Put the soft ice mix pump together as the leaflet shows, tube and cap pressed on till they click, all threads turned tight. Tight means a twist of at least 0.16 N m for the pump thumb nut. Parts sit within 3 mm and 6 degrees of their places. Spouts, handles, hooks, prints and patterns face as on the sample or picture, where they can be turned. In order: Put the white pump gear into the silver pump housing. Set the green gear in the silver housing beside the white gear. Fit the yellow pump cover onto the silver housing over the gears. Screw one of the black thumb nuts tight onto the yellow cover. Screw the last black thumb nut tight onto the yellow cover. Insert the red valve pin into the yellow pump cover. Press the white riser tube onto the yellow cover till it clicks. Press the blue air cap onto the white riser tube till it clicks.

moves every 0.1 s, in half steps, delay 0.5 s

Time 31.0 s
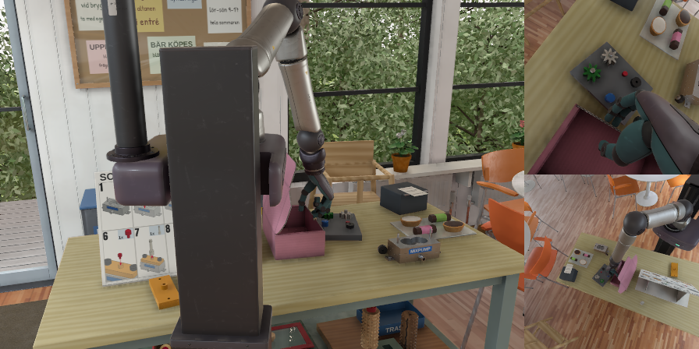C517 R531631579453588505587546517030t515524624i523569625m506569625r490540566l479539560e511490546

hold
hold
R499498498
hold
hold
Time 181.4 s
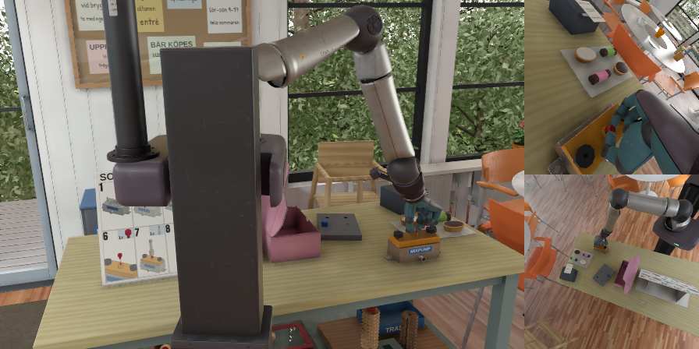C517 R602634541498600500576501565002t518534606i518557608m507545562r490542556l478542551e553500516

Rt500503499i501496498r500501500
Rt500501500i500499500r500501500
Rt500498500i500502500r500499500
Rt500496500i499504500r500499500
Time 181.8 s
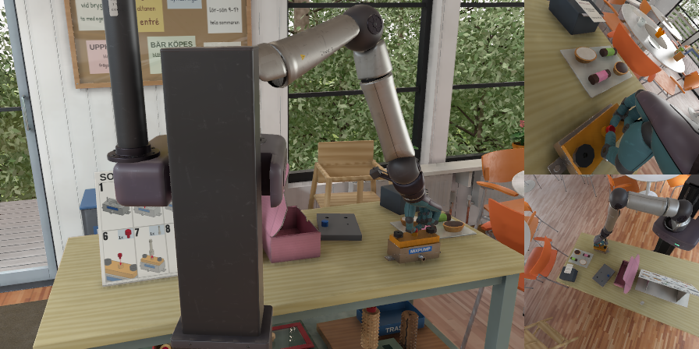C517 R602634541498600500576502565002t518534606i518557608m507545562r490542556l478542551e553500516

Rt500493500i499508499m500500501r500499501l500500501
Rt500494500m500499506r500500503l500498504
Rt500498501r500499504l500499503
Rt500501500i500501500m500500506r500499507l501498505
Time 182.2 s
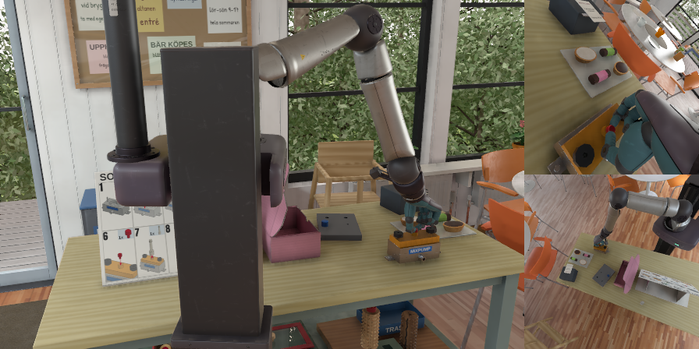C517 R602634541498600500576502565002t518534606i518558608m507545562r490543556l478542551e553499516

Rm500500506l500500503
Rm500500505r500499504l500500503
Rm500500504r500500502l500500502
Rr500500502
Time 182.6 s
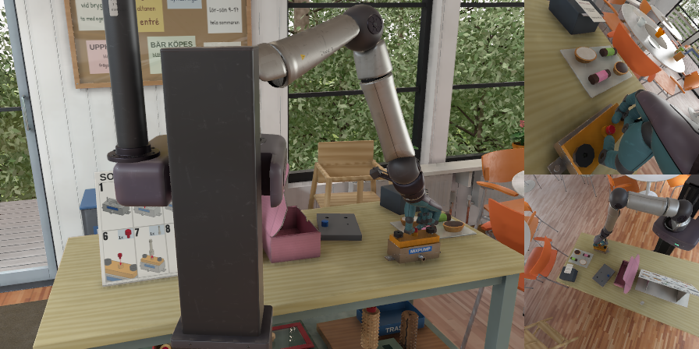C517 R602634541498600500576502565013t517527606i517565607m507544566r490542558l478541553e553499516

R497496500
R497490500l501500501
R497482500
R499478498
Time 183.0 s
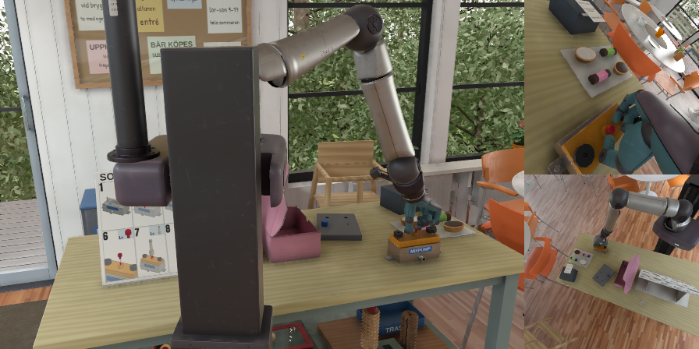C517 R602634541498600500576502565011t518528606i517566608m507544572r490540564l478540557e553500516

R498480497l500499501
R498488497
hold
hold
R499486498
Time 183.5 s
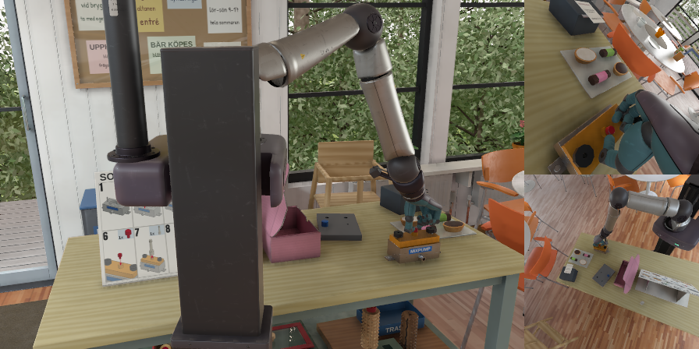C517 R601633541498600500576502565011t518529606i518566608m507544574r490540566l479540558e552498516

R499476498
R499470498
R498474497
R498482497
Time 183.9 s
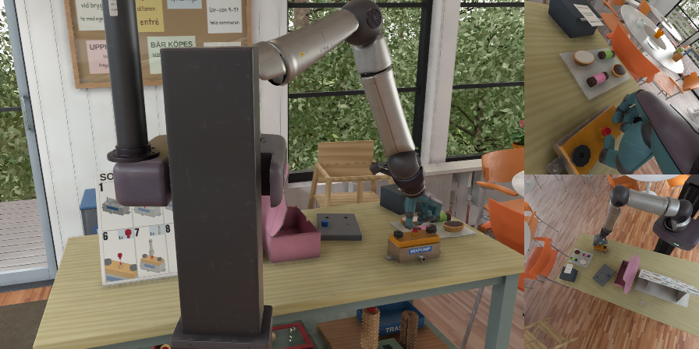C517 R601631541498600500576502565011t518529606i518566608m507544574r490540566l479539559e552496515

hold
R497496500
hold
hold
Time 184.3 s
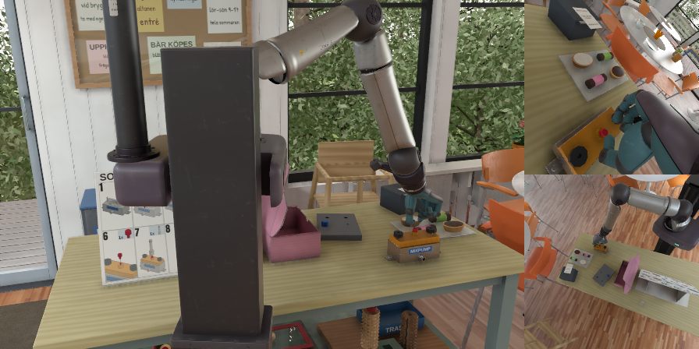C517 R602628541498600500576502565011t518529606i518566608m507544574r490540566l479539559e552494514

hold
Rt500497505i499504506
R498498497t500487514i497516515
Rt500474518i497530517
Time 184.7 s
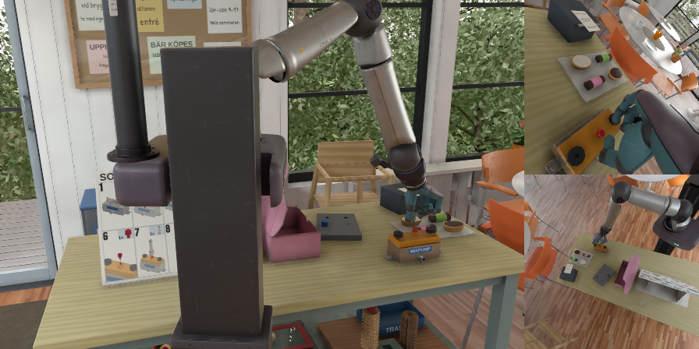C517 R601626541498600500576502565011t518529606i518566608m507544574r490540566l479539559e551492513

Rt499466512i499534509
Rt499473504i501522501
Rt498485499i501510498
Rt498493499
hold
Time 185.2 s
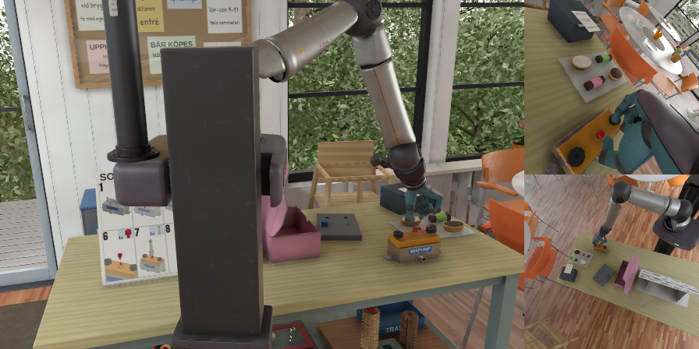C517 R602625541498600500576502565018t518525612i516571615m507544574r490540566l479539559e551492513

hold
R488478507505504503500t500510501i500494502
R474458516511510507500t500516501i500488502
R456434528519518511500t500515501
